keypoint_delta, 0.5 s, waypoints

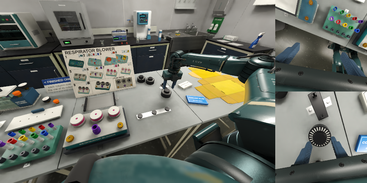R 215 397 502, 0 100 1, 99 0 11, 52. L -531 208 41, 0 100 0, 90 0 43, 110. Base. Head -26 41. Camera 473, 0 66 75, 100 0 0

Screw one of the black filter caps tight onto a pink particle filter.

R496530500 L500499500 B500500500 E504499
